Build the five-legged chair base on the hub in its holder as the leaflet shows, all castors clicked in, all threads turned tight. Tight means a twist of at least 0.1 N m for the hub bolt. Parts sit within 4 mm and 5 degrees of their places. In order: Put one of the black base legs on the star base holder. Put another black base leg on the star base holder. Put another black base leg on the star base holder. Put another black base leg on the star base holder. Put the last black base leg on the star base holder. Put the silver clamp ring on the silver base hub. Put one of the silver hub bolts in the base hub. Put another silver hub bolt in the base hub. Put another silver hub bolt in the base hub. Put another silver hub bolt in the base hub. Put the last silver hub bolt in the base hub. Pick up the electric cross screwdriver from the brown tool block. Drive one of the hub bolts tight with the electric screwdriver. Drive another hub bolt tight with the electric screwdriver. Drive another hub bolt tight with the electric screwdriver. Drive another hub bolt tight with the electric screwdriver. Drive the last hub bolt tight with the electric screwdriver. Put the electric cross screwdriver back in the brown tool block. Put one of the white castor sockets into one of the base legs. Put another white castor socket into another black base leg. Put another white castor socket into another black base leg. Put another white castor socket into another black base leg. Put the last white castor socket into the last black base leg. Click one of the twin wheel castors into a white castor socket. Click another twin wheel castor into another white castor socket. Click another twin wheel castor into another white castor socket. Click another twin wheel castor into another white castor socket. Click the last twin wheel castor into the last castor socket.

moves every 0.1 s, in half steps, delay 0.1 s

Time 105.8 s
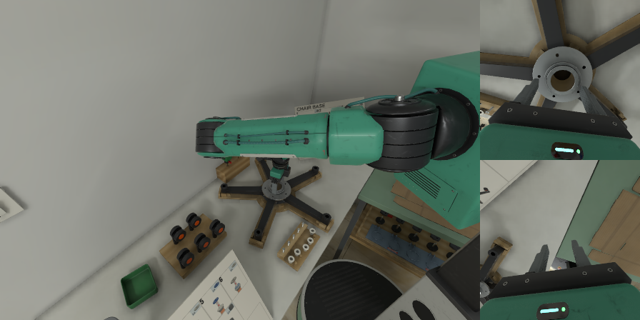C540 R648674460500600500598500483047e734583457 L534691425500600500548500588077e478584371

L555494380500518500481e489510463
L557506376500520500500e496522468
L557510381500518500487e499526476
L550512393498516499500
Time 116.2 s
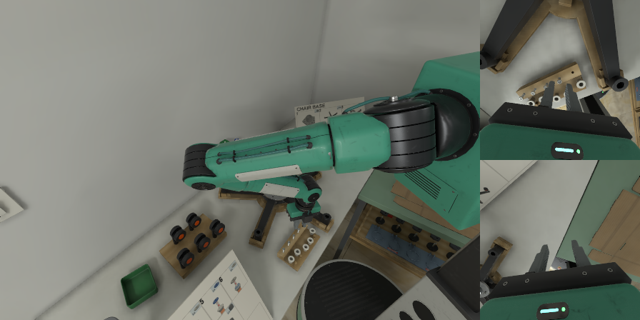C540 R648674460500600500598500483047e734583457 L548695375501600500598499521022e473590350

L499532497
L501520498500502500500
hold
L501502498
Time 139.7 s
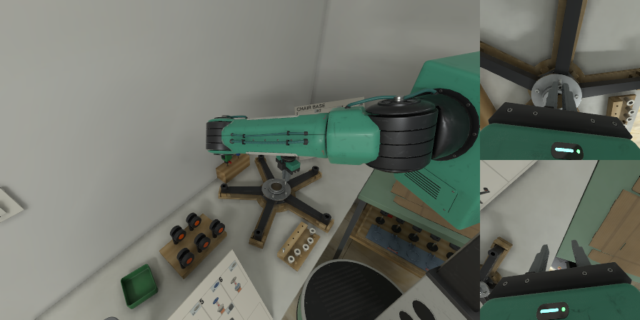C540 R648674460500600500598500483047e734583457 L543690435500600500550500414009e483589380

L501510498
L501510498
L501510498
L501510498
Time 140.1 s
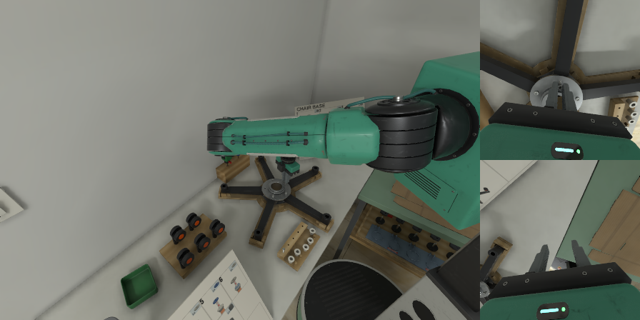C540 R648674460500600500598500483047e734583457 L543693435500600500550500414009e484590380

L501512498
L500510500
L501510498
L501510498
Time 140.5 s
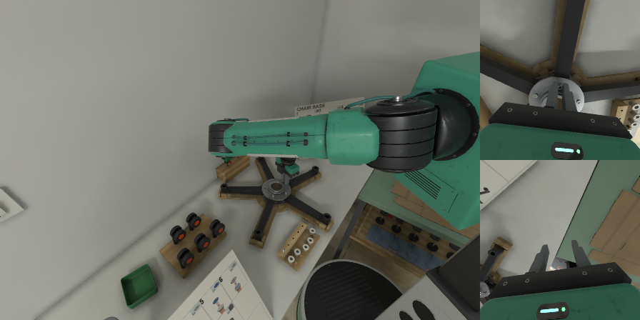C540 R648674460500600500598500483047e734583457 L543695435500600500550500414009e485592381

L501510498
L501504498
hold
hold
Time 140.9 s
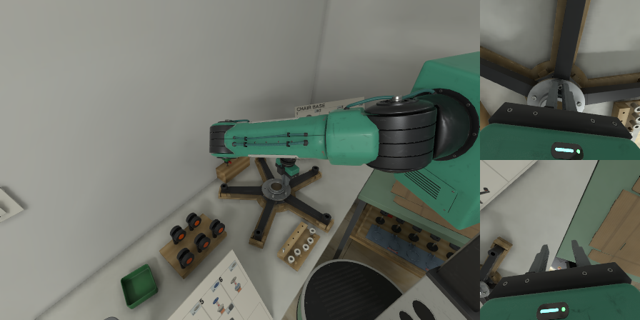C540 R648674460500600500598500483047e734583457 L543697435500600500550500413009e485593381

L501498498500500500514
hold
hold
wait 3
L500478496
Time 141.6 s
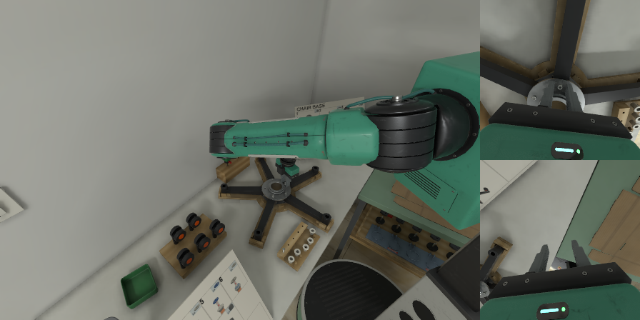C540 R648674460500600500598500483047e734583457 L543697435500600500550500413023e485593381

L498460484500502500500
L491458447500512500500
L486472406500520500500e463472442
L481484376500526500500e459472425
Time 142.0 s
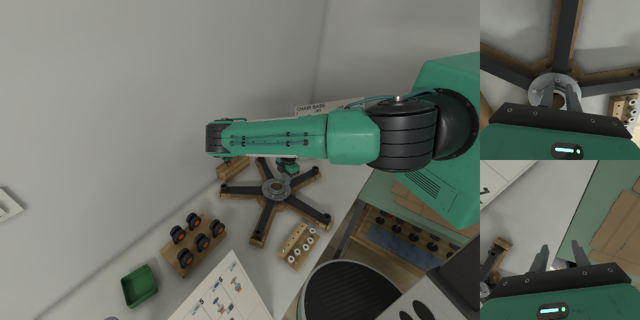C540 R648674460500600500598500483047e734583457 L543691431500600500547500412023e482590377

L479492366500530500500
L478500362500530500500
L480502363500530500500
L481504365500530500500
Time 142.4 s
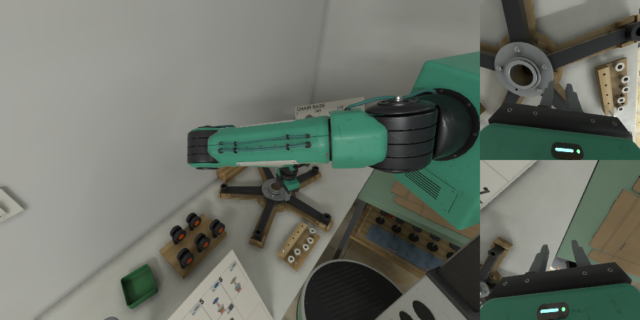C540 R648674460500600500598500483047e734583457 L538689405500600501529501404023e474585359

L479504364498530499500
L480506363498530499500
L480506367500528500500
L483508381500524500500
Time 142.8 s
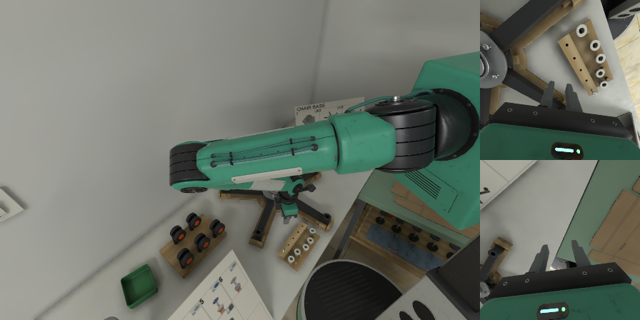C540 R648674460500600500598500483047e734583457 L534690377501600500507500400023e469580337

L486510402499520502500e504486422
L490516433499514502500e505498450
L494518461500510500500
L498512484
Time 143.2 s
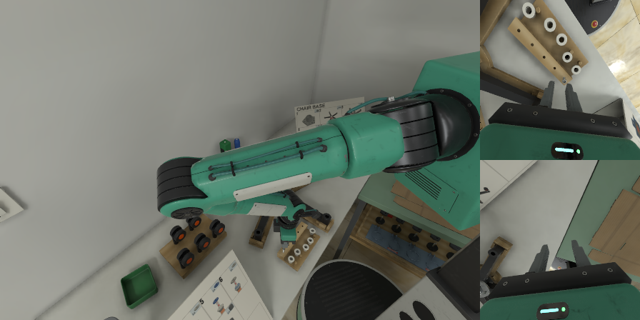C540 R648674460500600500598500483047e734583457 L530693356500600500493500400023e470577321

hold
hold
hold
hold
hold
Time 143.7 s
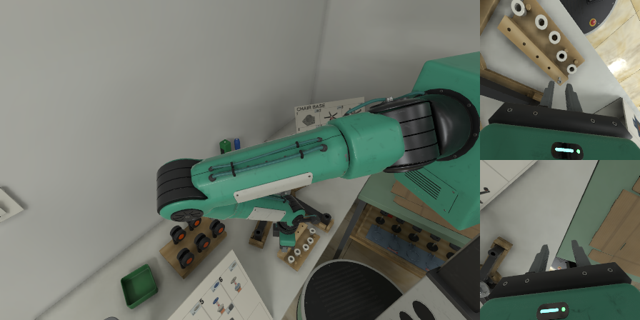C540 R648674460500600500598500483047e734583457 L530695354500600501491501400023e470577320

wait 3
L502516501
L502532501
L502532501
L502520501
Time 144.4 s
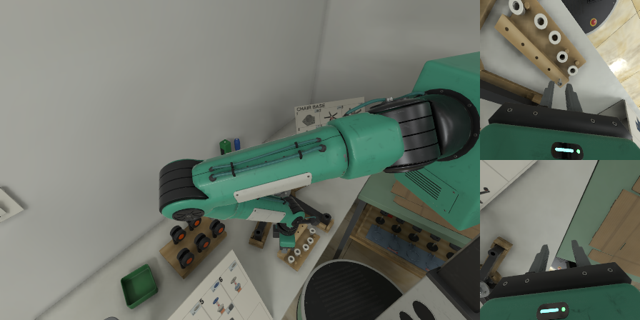C540 R648674460500600500598500483047e734583457 L530698355500600500490501400023e470580322

L503508499
hold
hold
L501498498500502500477
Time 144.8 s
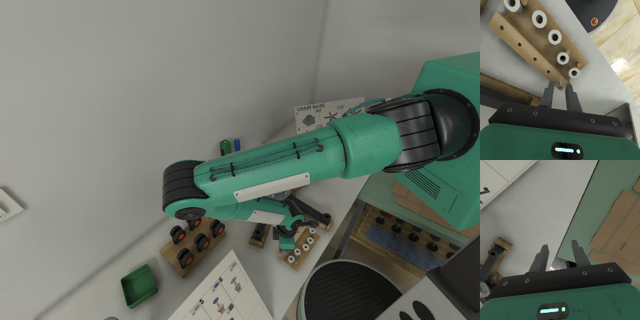C540 R648674460500600500598500483047e734583457 L530701355500600500491501400023e470582324

hold
hold
hold
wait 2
L503474499
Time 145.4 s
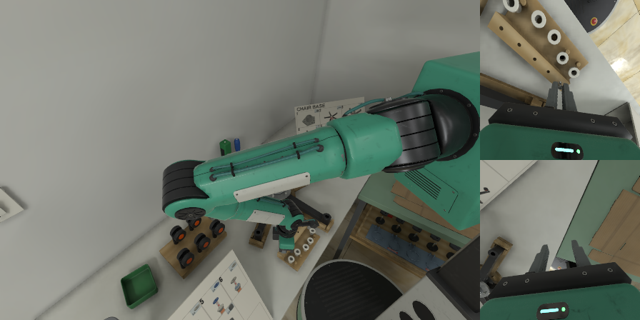C540 R648674460500600500598500483047e734583457 L530701355501600500490500401009e470582324

L501450507
L494442543
L487448585
L483458616
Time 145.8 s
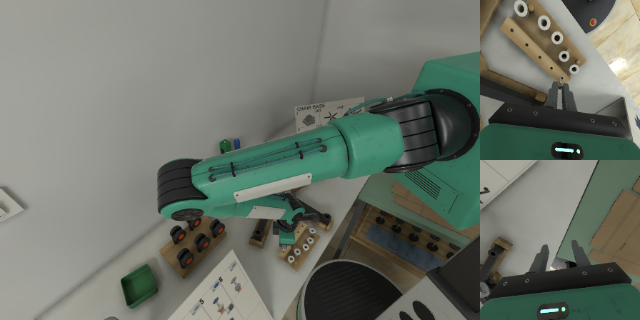C540 R648674460500600500598500483047e734583457 L530693358501600501490501401009e470577321

L481468628e495504565
L482472631e498506579
L480472630e500504580
L480472630e504504581
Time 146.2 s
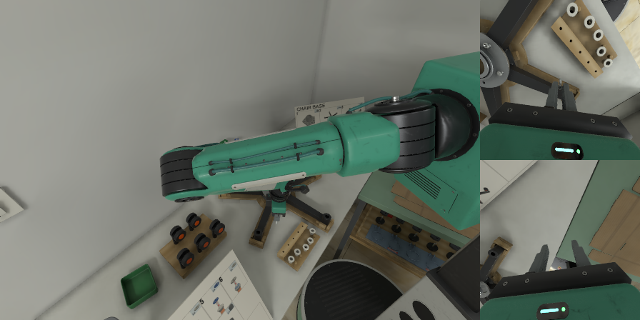C540 R647674460500600500598500483047e734583457 L526686383501600500490500401009e469577332

L480474630
L482478631
L481486626
L484500608
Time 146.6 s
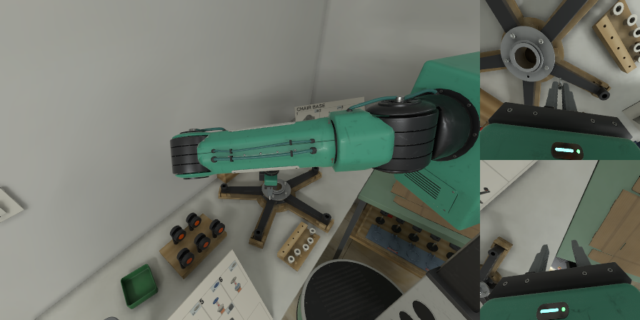C540 R648674460500600500598500483047e734583457 L521681411501600500490500401009e470578349

L488516584e520514568
L493528549e517514550
L497532518
L498522499
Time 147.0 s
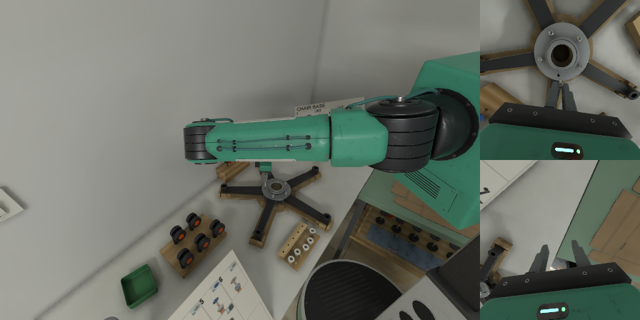C540 R648674460500600500598500483047e734583457 L519684429500600500490500401009e474581362

hold
hold
hold
hold
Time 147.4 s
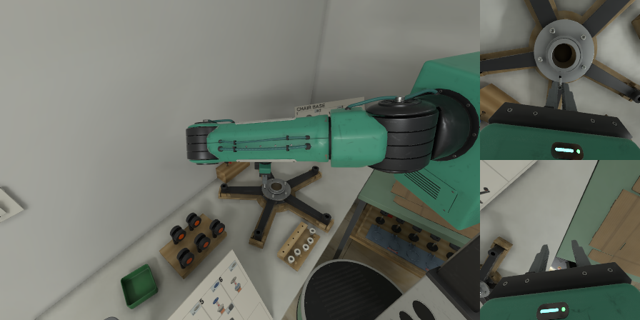C540 R648674460500600500598500483047e734583457 L518687430500600500490500401009e474582363

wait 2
L503500499
L504504500
L504508502
L504510502
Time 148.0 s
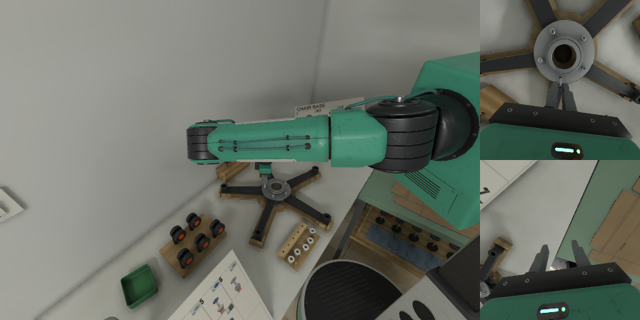C540 R648674460500600500598500483047e734583457 L519687430500600500489500401009e474582364

L502510501
L501510498
L501510498
L501510498
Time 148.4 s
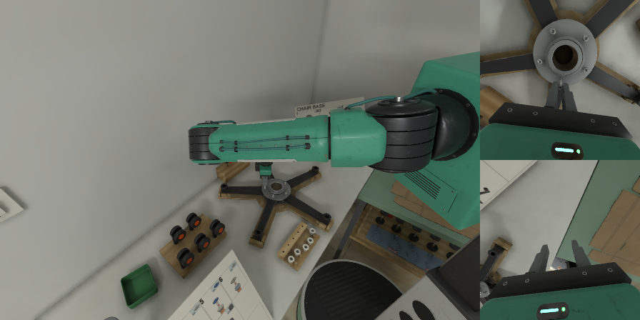C540 R648674460500600500598500483047e734583457 L519690430500600500490500401009e475584365

L501510498
L501510498
L501510498
L501510498
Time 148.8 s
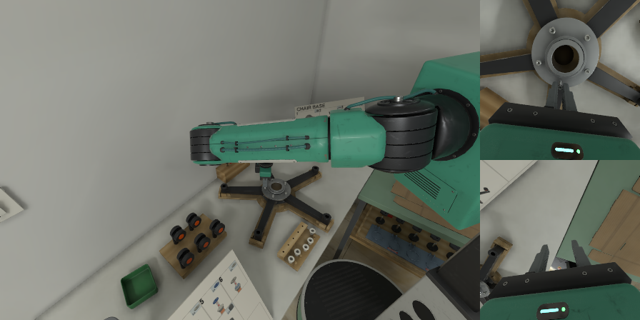C540 R648674460500600500598500483047e734583457 L519693430500600500490500401009e476585365

L503510499
L503510499
L501510498
L501510498
